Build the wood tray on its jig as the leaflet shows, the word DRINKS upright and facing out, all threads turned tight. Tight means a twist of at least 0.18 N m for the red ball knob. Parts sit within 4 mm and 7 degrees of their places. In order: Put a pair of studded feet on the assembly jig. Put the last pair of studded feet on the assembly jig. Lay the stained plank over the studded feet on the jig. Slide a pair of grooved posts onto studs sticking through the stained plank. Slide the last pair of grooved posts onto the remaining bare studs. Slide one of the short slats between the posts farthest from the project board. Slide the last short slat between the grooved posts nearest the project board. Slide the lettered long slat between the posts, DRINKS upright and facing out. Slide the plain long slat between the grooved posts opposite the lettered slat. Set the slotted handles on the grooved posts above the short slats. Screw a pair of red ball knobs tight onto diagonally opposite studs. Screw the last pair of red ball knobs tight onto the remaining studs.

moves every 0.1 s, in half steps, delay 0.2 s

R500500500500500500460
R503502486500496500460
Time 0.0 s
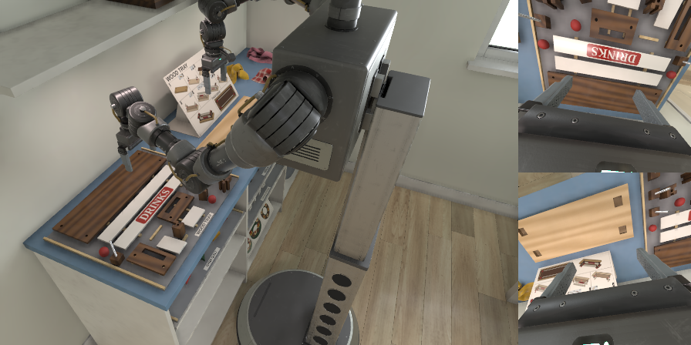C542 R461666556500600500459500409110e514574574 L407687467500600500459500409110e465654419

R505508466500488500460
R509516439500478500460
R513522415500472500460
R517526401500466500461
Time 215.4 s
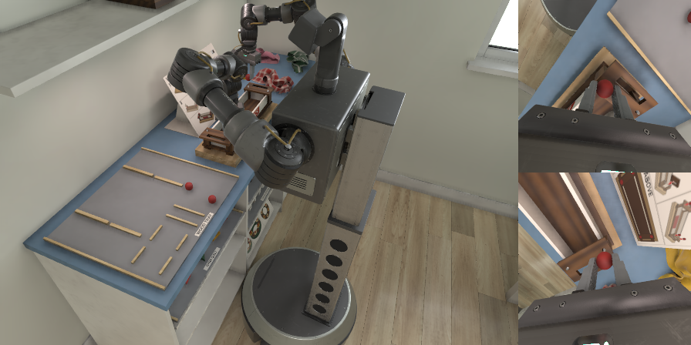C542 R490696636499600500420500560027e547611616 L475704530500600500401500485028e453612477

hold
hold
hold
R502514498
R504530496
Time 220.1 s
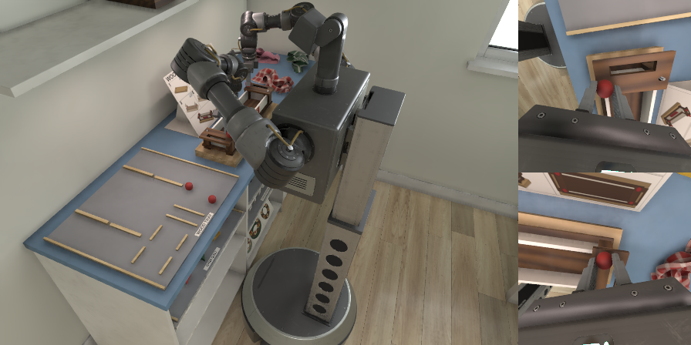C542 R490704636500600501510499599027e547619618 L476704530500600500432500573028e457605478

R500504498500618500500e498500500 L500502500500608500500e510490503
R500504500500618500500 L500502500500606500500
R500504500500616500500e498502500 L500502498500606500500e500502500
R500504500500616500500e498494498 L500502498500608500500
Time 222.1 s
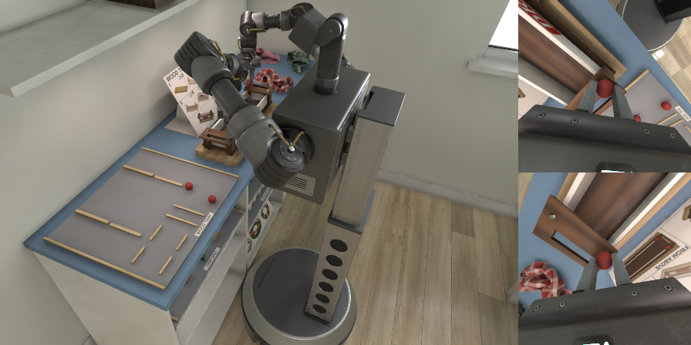C542 R490704636500600500411500455027e546620618 L475705530500600500503500400028e459601478

L500500500500566500500
hold
hold
hold
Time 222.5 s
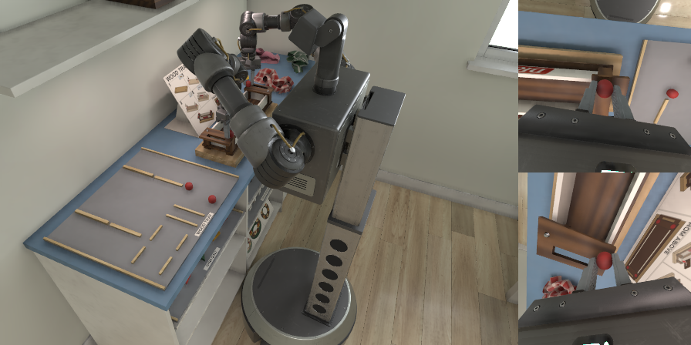C542 R490704636500600500403500475027e546621618 L475705530500600500449500414028e462599479

R500502500500498500510 L500500500500500500510
R500502500500498500509 L500500500500500500508
hold
hold
hold
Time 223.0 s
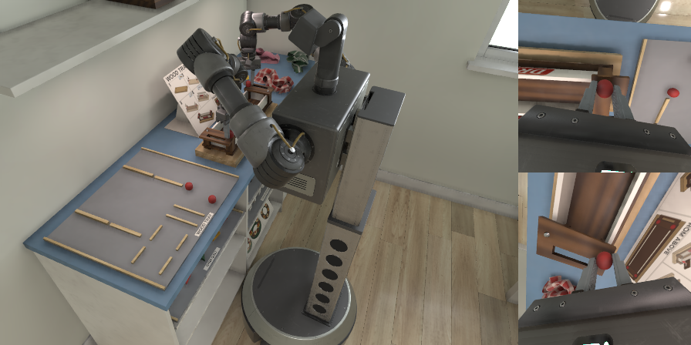C542 R490704636500600500403500475035e546621618 L475705530500600500448500415028e462599479

hold
R500500500500476500500 L500500500500476500500
R500500500500434500500e500490498 L500500500500434500500
R500498500500402500500 L500500500500402500500
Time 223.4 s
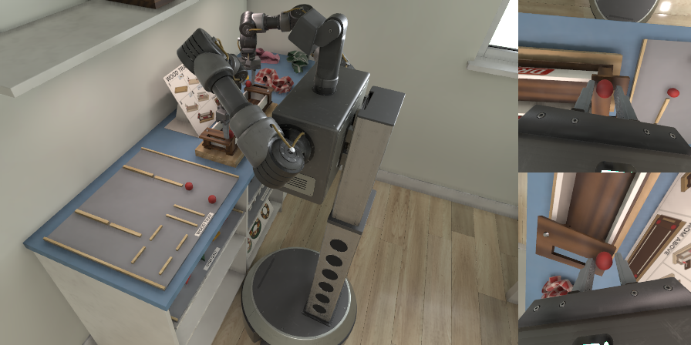C542 R490704636500600500403500474036e546621618 L475705530500600500448500415036e462599479

R498498498500390500500e500482496 L500500498500392500500
R500498498500388500500 L500500498500390500500
R500498498500386500500 L500500498500390500500
R500498498500388500500e499480494 L502500498500390500500
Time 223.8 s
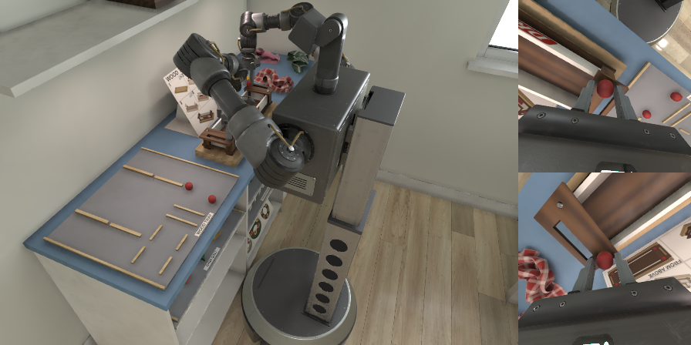C542 R490704636500600500434500424036e546619618 L475705530500600500505500400036e458603478

R500500500500388500500 L502500500500390500500
R500500500500390500500e500494498 L500500500500390500500
R500500500500390500500 L500500498500390500500
R500500500500388500500e502502500 L500500500500390500500
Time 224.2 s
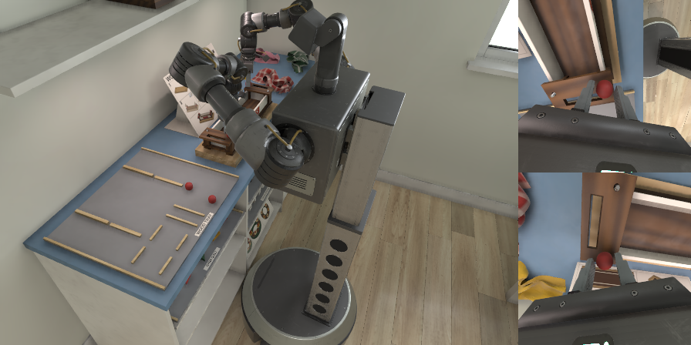C542 R490704636500600500500500400036e545615617 L475705530500600500568500427036e454609477

R500498500500388500500 L500500500500392500500
R500498498500388500500e502504502 L500500500500390500500e498508500
R500498498500388500500 L500500498500390500500
R500500500500388500500e502502502 L502500498500390500500e506494503
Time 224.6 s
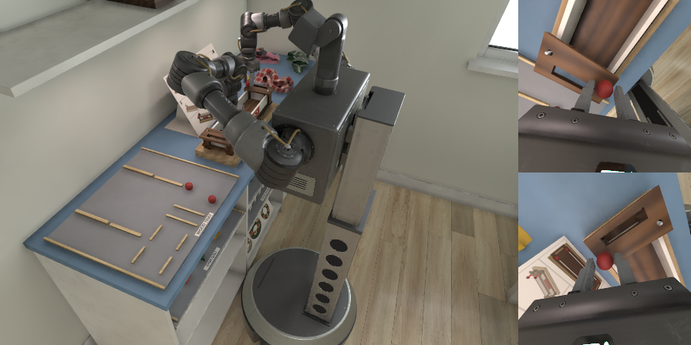C542 R490704636500600500579500438036e545615617 L475705530500600500600500507036e451614477

R500500500500390500500 L500500500500390500500
R500500500500388500500e502500500 L500498500500390500500e502498502
R500500500500388500500 L500500500500390500500e500500500
R500500500500390500500e502502502 L500500498498390500500e506496503
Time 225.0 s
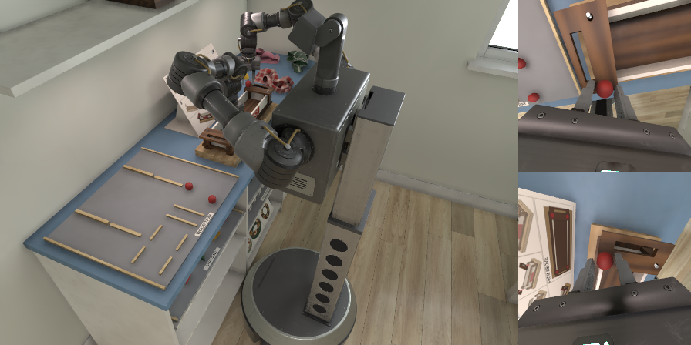C542 R490704636500600500599500513036e545615617 L475704530500600500565500576036e451614477

R500500498500388500500 L500500498500388500500e502496500
R500500498500388500500e502500500 L500500500500390500500
R500498500500388500500e504504502 L500500500500390500500e502498500
R500498500500388500500 L500500500500390500500
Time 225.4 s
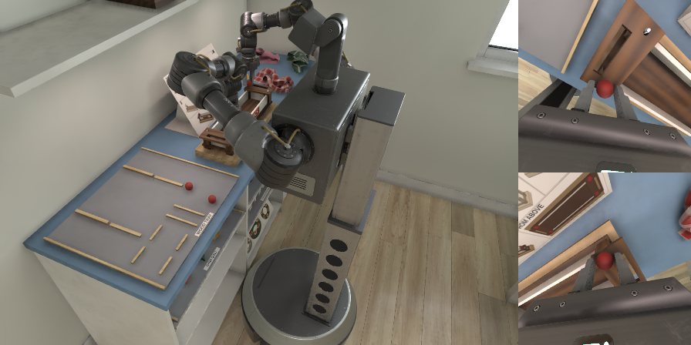C542 R490704636500600500559500581036e545615617 L475705530500600500491500600036e452614477

R500500500500388500500e502502500 L500498500500390500500e500496500
R500500500500388500500 L500500498500390498500e498500498
R500500500500390500500e502504502 L500500498500390500500e502494500
R500498498500388500500 L500500498500390500500e500500500
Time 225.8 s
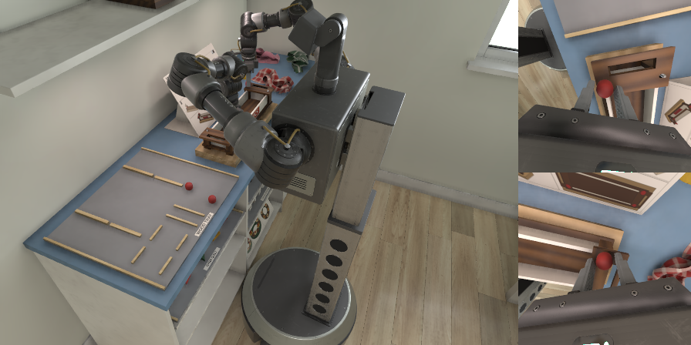C542 R490704636500600500482500598036e545615617 L476705530500600500423500563036e451615477

R500500500500388500500 L500500500500390500500
R500500500500412500500 L500500500500414498500
R498498500500454500500 L500500500500454500500
hold
